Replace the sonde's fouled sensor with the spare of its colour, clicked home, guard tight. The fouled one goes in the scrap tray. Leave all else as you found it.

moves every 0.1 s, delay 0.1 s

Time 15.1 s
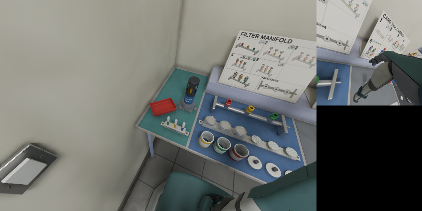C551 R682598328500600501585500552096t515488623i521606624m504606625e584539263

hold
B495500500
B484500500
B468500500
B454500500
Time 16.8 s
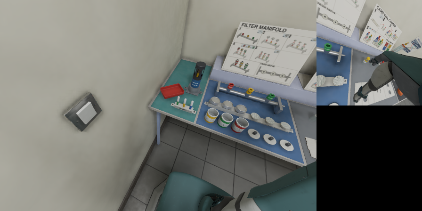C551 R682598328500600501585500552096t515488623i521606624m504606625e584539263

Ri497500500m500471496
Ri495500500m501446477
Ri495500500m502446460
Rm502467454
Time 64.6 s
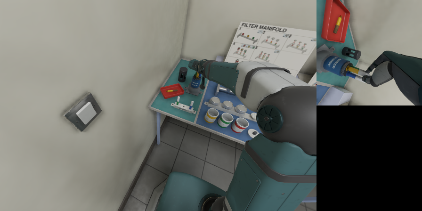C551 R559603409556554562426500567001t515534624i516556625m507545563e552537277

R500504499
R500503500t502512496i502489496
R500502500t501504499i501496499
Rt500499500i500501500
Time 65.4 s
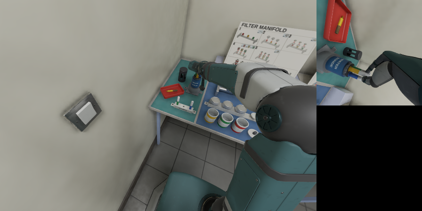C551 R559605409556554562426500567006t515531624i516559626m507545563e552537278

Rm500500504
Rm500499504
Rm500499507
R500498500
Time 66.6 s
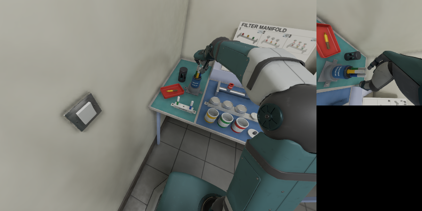C551 R561597404536591521459495591028t515517624i515576626m506544574e554539281

R503501497492513511500
hold
hold
hold
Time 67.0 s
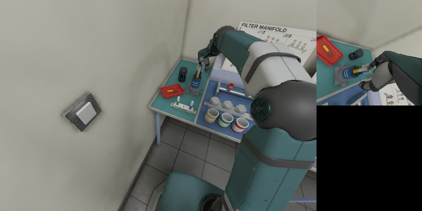C551 R562598402525597507474500597028t515517624i515576626m506544574e554540283

R501504500
R501507499
R501508499
R500507500
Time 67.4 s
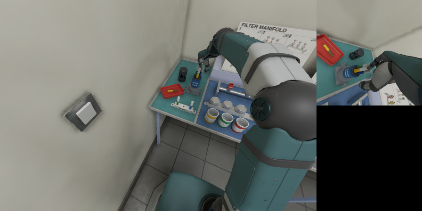C551 R562599402525597507474500596028t515517624i515576626m506544574e554540283

R500510500
R500513500
R501515499
R501517499
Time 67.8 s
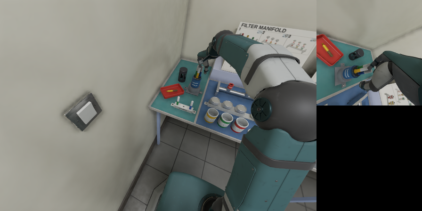C551 R562600402525596509474498596029t515517624i514577625m506544574e554540283

Ri502500500
R502516500
Ri503500501
hold
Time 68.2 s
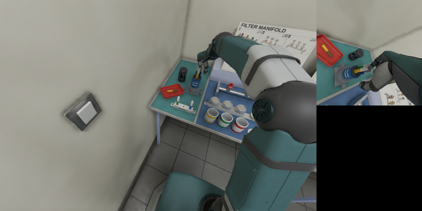C551 R561601403525596510474496596029t515516624i514577624m506544574e554540283

R502514500
R502507500i504499501
R502500501497498499500t500506500i503495501
R499495503502491492500t500512500i501489500
R496493504509482483500i500489500
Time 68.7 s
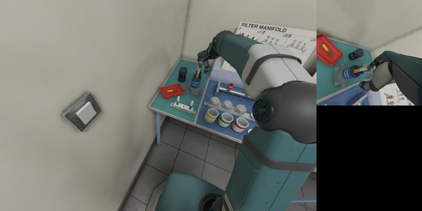C551 R562600402526596510472497596026t515519624i516575625m506544574e554540282

R494495506515474475500t500504500i499495500
R493501507519472469500t500502499i500496499m500500499
R494506508520474467500t500502500i500496500m500500501
R494508506518479469500
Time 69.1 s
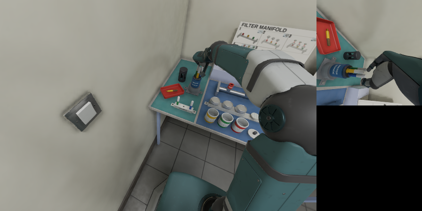C551 R560598406549576543439494579013t515527624i515566625m506544574e553537277

R496512504512487480500m500500501
R498515502506494491500
R500515501t500505499i500494499m500500498
R500514500500500499500t500501500i500498500m500500499
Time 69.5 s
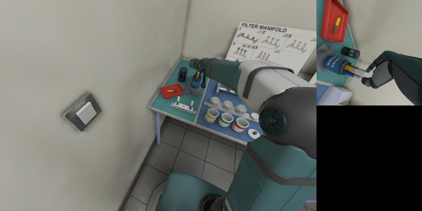C551 R559603408557554562426500567009t515529624i516563625m506544574e552537276

R500509500500500500500t500505499i500495499m500500498
Rt500502501i500497501m500500501
hold
Rt500502501i500502500
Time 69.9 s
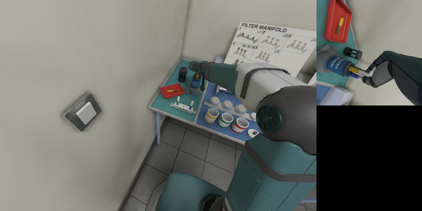C551 R559605408557554562426500567004t515533624i515560626m506544574e552537277

Rt500504500
Rt500505500
Rt500502500i500499500
Rt500504498i500495499m500500499
Rt500509497i501490498m500500497
Rt501512496i502488496
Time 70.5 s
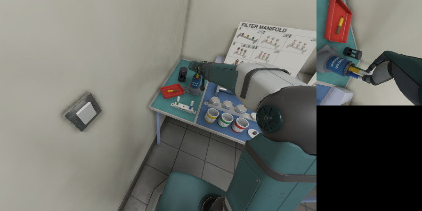C551 R559605408557555562426500567001t515536624i516559625m506544573e552537277

R500498500m500500497
R500497500t501512496m500500497
R500497500m500500497
Rm500500497
Rm500500497
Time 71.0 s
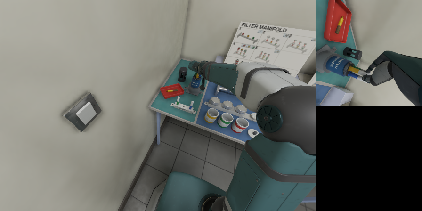C551 R559605408557555562426500567000t516536624i516559625m506544568e552537277

hold
R500500500m500500497
hold
Rm500500497
hold
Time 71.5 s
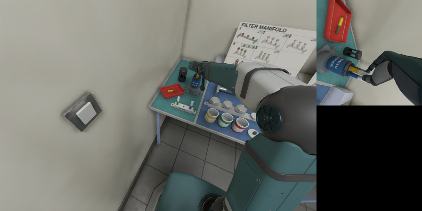C551 R559605408557555562426500567000t516536624i516558625m506544565e552537277

hold
Rm500501499
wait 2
Rt499511497i501490497
R500499500t500505499i501495499
R500497499t500499500i500501500
Rt500498500i500502500
Rt500497500i500503500
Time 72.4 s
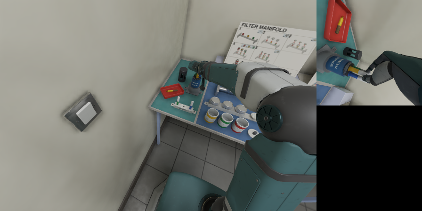C551 R559605408557554562426500567003t517535625i516560625m507545563e552537277

R500500500
hold
Rt499498500i499501500m500498503
Rm500499503
Rm500499507
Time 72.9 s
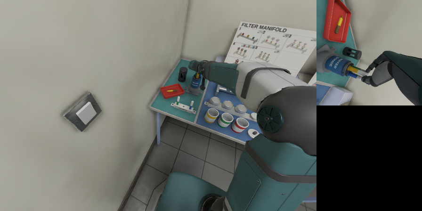C551 R559604408557554562426500567007t516532625i516562625m507544564e552537277

Rm500501505
Rm500500504
Rm500500502
R500493500m500500502
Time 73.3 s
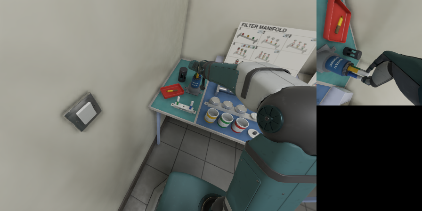C551 R559604408557554562426500567007t516531625i515563625m507544570e552537277

R500482501i500501500m500500502
R496475510498501503500t500487500i500512500m500500502
R489476524494502506500t500475500i500524500m499500502
R483483539491502509500
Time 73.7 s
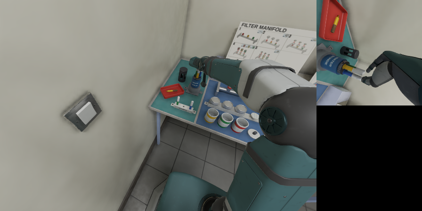C551 R558597411555557560427499568016t515525625i515569626m507544572e551538279

R478491548490504511500m500500502
R477502551489505512500m500500501
R477512550489505512500
R480525542491505509500
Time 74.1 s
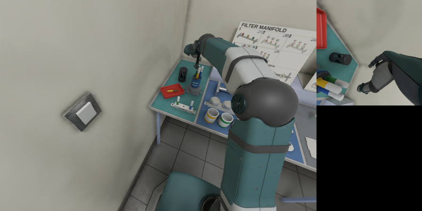C551 R550596430548574547431500572044t515506625i515587625m506544574e549553301

R485536531494504507500
R491541519497502504500
R495539511499501502500
R497532505
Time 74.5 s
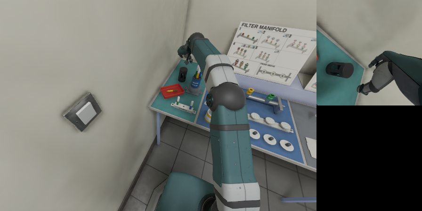C551 R544611440544582537435501576044t516506625i515587625m506544574e547568313

R498525502
R499516500
hold
hold
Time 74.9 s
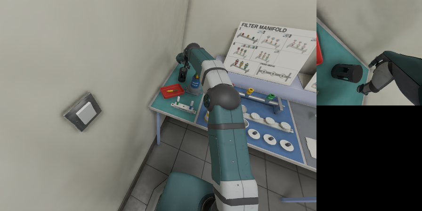C551 R543620441544582537435500576044t516506625i515587625m506544574e547569314

hold
R500500500
R500502500i500499500
R500511500t500504500i500495500m500500499
R500520500m500500501
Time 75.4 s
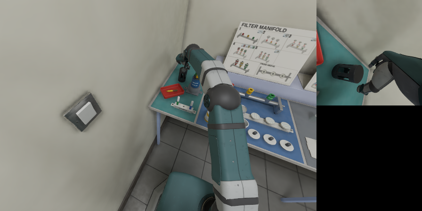C551 R543621441544582538435500576044t516506625i515587625m506544574e547569314

R500522500i500495500m500500501
R500517500t500503500i500495500m500500501
R500510500t500503500i500495500
Rt500503500i500499500
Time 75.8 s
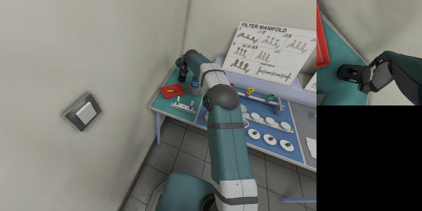C551 R543629441544582538435500576037t515510625i515580625m506544575e547570315

Rt500502500i500497500m500500499
Rt501508499i501491499m500500497
Rt501514499i501485498
Rt501515499i501484498m500500497
R500497500t501517498i501483497m500500497
R500486500m500500497
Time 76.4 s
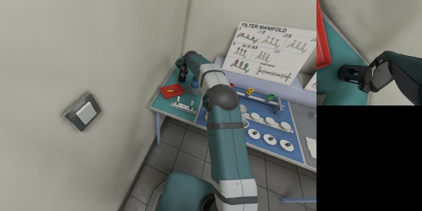C551 R543629442544582538435500576035t515511625i515578625m506544571e547570315

R500471500m500500497
R501455498m500500497
R501446498
R503440496m500500497
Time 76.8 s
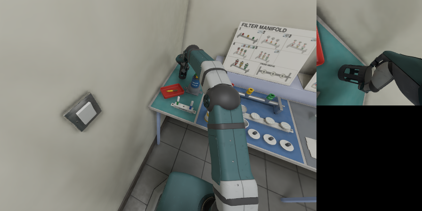C551 R543616441544582538435500576034t516512624i515578625m506544568e547568313

R504439494500501500500
R506440490t500517498m500500497
R509442486500502500500
R514447478500502500500
